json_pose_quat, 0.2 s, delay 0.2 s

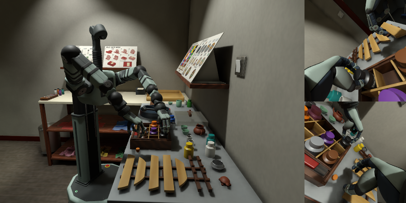R 538 -291 906, 0 -1 -100, 97 24 0, 45, tips 13 10 104, 20 68 105, 6 69 106, -8 34 55. L 637 -162 893, 17 -17 -97, -73 64 -24, 26, tips 12 -19 104, 20 -58 105, 5 -58 105, -8 -35 47. Base. Camera 968 -995 1282, -42 87 -25, 90 44 1
{"right": {"position": [0.538, -0.291, 0.906], "rotation": [0.002, 0.618, 0.786, -0.004], "gripper": 0.045, "thumb": [0.013, 0.010, 0.104], "index": [0.020, 0.068, 0.105], "middle": [0.006, 0.069, 0.106], "ring": [-0.008, 0.034, 0.055]}, "left": {"position": [0.637, -0.162, 0.893], "rotation": [0.043, -0.406, 0.906, -0.113], "gripper": 0.026, "thumb": [0.012, -0.019, 0.104], "index": [0.020, -0.058, 0.105], "middle": [0.005, -0.058, 0.105], "ring": [-0.008, -0.035, 0.047]}, "base": [0.000, 0.000, 0.000]}

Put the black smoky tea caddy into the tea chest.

{"right": {"gripper": 0.046, "middle": [0.006, 0.069, 0.105], "ring": [-0.008, 0.034, 0.056]}, "left": {"position": [0.637, -0.161, 0.880], "gripper": 0.012, "thumb": [0.013, -0.034, 0.101], "index": [0.019, -0.050, 0.104], "middle": [0.005, -0.052, 0.103], "ring": [-0.008, -0.035, 0.048]}}
